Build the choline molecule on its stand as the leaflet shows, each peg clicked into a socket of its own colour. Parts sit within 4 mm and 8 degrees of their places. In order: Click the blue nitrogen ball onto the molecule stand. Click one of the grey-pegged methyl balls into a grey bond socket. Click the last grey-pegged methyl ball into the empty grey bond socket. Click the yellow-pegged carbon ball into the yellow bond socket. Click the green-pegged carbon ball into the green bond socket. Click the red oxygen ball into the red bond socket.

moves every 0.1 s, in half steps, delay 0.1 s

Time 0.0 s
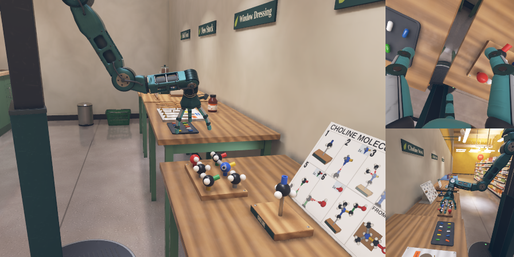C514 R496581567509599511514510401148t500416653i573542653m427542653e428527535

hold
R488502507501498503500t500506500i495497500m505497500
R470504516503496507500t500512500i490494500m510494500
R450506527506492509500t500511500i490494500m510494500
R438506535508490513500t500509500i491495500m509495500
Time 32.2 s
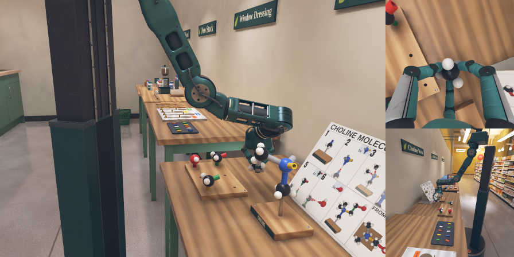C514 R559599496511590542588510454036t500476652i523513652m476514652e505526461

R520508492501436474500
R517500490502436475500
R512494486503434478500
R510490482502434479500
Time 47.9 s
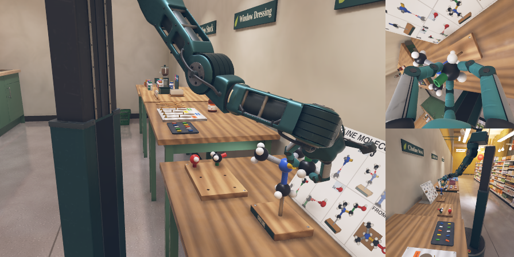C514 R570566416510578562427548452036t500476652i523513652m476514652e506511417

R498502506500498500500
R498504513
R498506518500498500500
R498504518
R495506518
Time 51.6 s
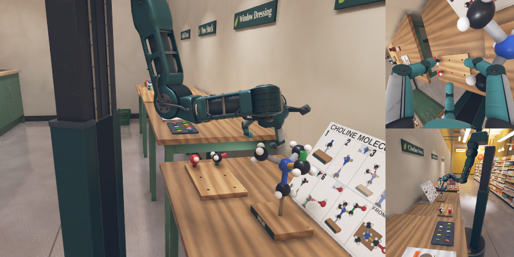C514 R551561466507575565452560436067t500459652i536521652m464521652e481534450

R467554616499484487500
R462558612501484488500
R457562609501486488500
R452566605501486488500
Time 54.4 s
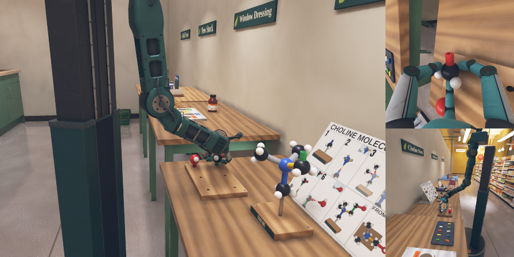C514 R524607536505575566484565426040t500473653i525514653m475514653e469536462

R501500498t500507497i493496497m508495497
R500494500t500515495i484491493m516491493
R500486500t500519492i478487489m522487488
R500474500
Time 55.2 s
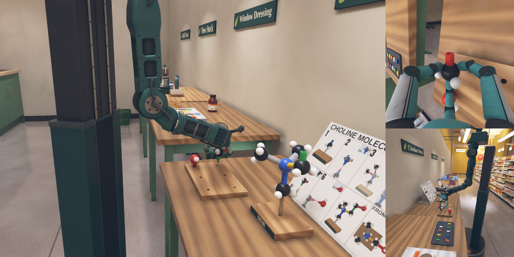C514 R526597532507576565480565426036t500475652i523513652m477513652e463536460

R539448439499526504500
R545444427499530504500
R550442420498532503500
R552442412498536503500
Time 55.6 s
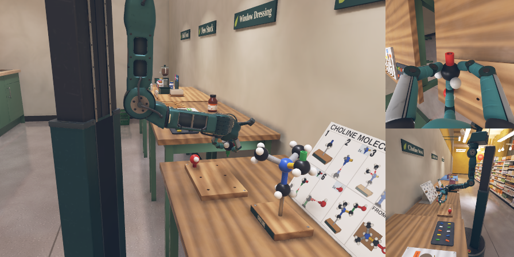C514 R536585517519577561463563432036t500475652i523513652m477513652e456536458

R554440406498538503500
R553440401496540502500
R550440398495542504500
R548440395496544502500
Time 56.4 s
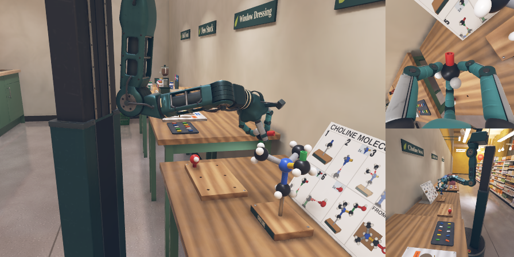C514 R556560472548580537428560465036t500475652i523513652m477513652e454536463

R532446389498546496500i478489490m522489490
R529452394496546495500i478489489m522489489
R525456396496544495500i478489489m522489489
R522460401498542496500i478489489m522489489
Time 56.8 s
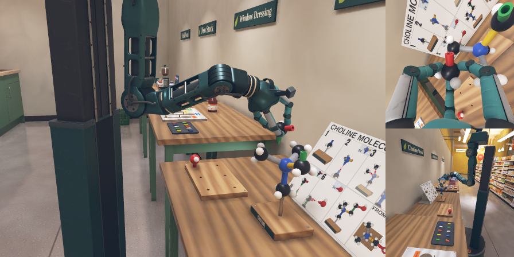C514 R563548445560578516422562493036t500475652i523513652m477513652e458536462

R520464407498540496500i478489489m522489489
R516470416496536495500i478489489m522490489
R513476424496532495500i478490489m522490489
R510486439498526496500i478490489m522490489
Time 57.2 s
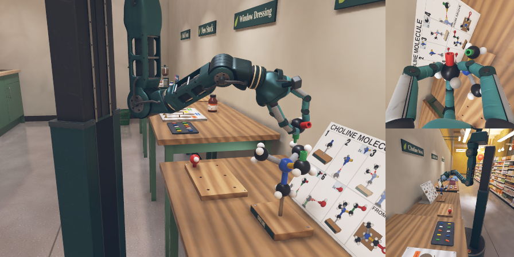C514 R566542429564576501424564510036t500475652i523513652m477513652e463536460

R507494454499520497500i478490490m522490490
R502504475i478490490m522490490
R500510493i478490490m522490490
R500510500i478490489m522490489
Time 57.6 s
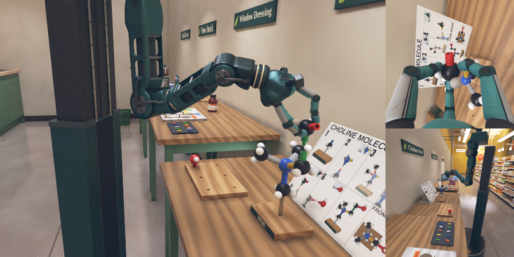C514 R567543423565576495426565516036t500475652i523513652m477513652e464536460

R500506500i478490489m522490489
Ri478490490m522490490
Ri478490490m522490490
Ri478490490m522490490
Ri478490490m522490490
Ri478490490m522490490
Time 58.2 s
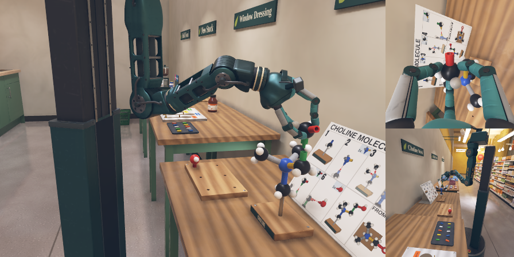C514 R567543423565576495426565516036t500475652i523513652m477513652e464536460

R502506501498500499500i478490490m522490490
R502514501i478490489m522491489
R502518501i478490489m522491489
R500516500i478490490m522491490
R500518500i478491490m522491490
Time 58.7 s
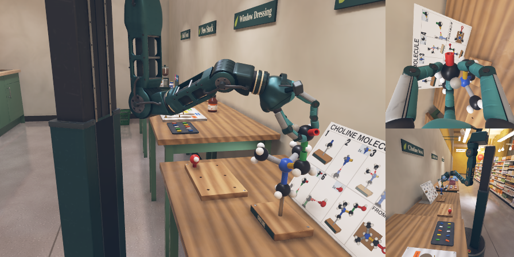C514 R567546423566575494426566516036t500475652i523513652m477513652e463536460

R500520500i478491490m522491490
R502520501i478491490m522491490
R503516499i478491490m523491490
Ri478491490m522491490
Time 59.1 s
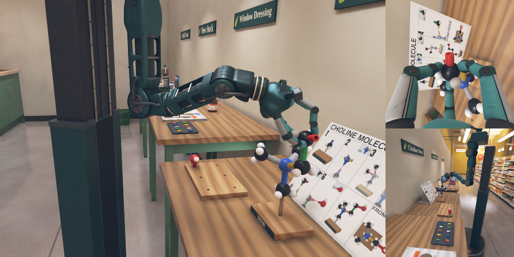C514 R568549423566575494427566516036t500475652i523513652m477513652e462536461

Ri478491490m522491490
R502508501i478491490m522491490
R499502502i478491490m522491490
R499498502i478491490m522491490
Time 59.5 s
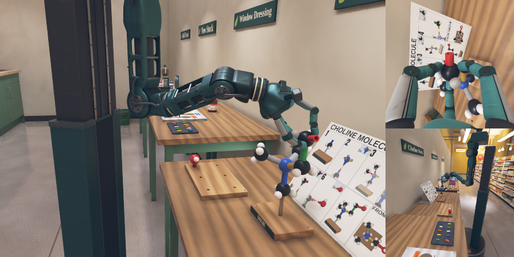C514 R567549423566575494427566516036t500475652i523513652m477513652e462536461

R499496502i478491490m522492490
R500494500i478491490m522492490
Ri477491490m523492490
Ri477491489m523492489
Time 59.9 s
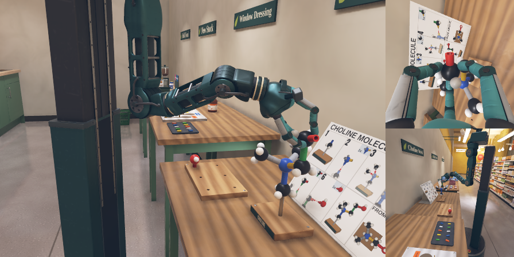C514 R567549423565575494426565516036t500475652i523514652m477513652e462536461

Ri477491489m523492490
Rt500513495i482493493m518494493
R499498502t500504498i494498498m506498498
Rt500499500i501500500m499500500
R494496501t500499500
R490490500t500498500i501501500m499501500
R483482503t500498500i501501500m498501500
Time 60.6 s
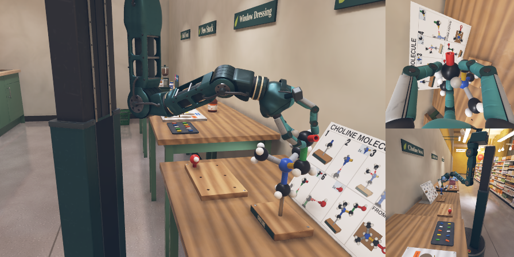C514 R567548423566575494426566516040t500474652i525515652m475514652e462536461

R476476503t500493500i505503500m495503500
R470468501t500488500i509505500m491505500
R468464505t500488500i509505500m491505500
R468472519499490504500t500492500
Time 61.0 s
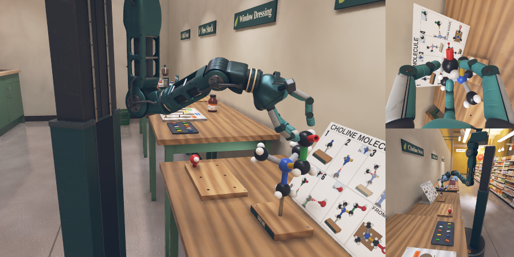C514 R562542423566575494426566516055t500464652i531518652m469518652e459536463

R470486537498480506500t500496500
R472498551497470508500
R473508564498464511500
R472518573499456512500
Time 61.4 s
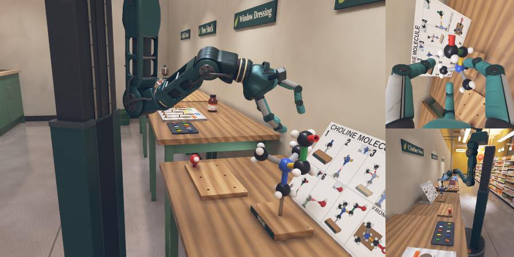C514 R555540432562578503422562502066t500458652i536521653m464521653e457536464

R471526582499452512500
R470534586500448510500
R470540591500444510500
R467546594499442509500
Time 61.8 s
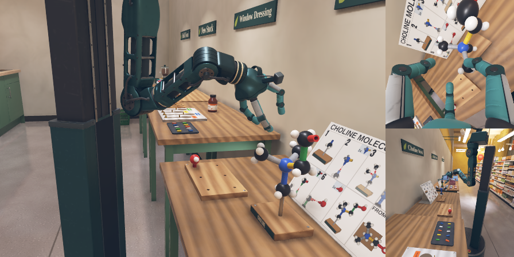C514 R548547453549583526423555469066t500458652i536521653m464521653e455536465

R464552596499440509500
R461556597502440508500
R459560596503440507500
R455564598501438506500
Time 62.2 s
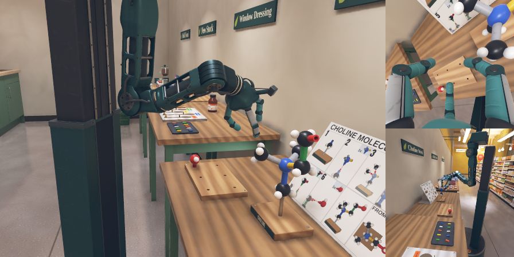C514 R540557472532586541438551441066t500458652i536521653m464521653e453536464

R452566595499440504500
R447566595501442503500
R442568592502444501500
R439568589502444501500
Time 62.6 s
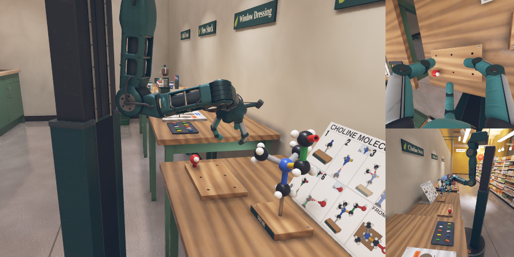C514 R527573495507586550472550418066t500458652i536521653m464521653e452536461

R439566586503446499500
R442562582501450498500
R444560575501454498500
R447556568501458498500
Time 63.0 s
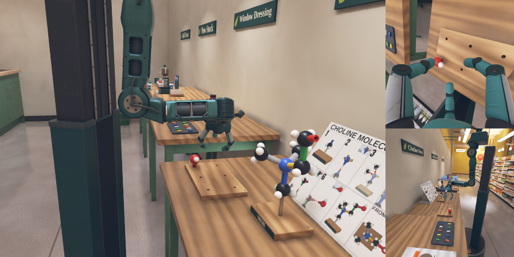C514 R515585511490586550501550414066t500458652i536521653m464521653e456536459

R452550559502462497500
R462542549502468497500
R470534537501476498500
R481524524
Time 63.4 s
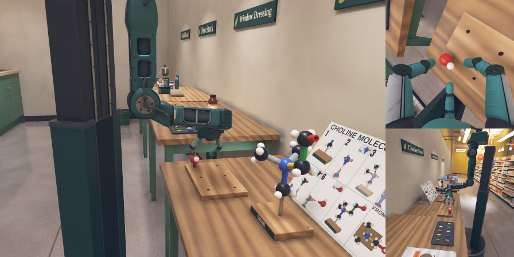C514 R505595523479586547525551418066t500458652i536521653m464521653e462536459

R492514512500496500500
hold
hold
hold
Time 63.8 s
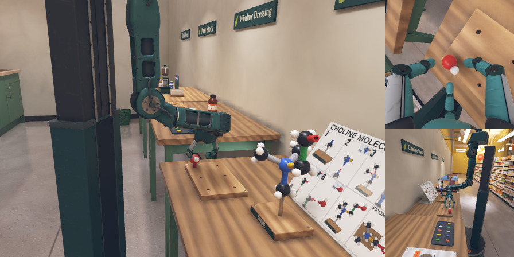C514 R503597525478586546528551419066t500458652i536521653m464521653e463536460

R495514507t500505500i496497500m504497500
R491526513
R490534518502500501500t500505500i496497500m504497500
R490534518t500505500i496497500m504497500
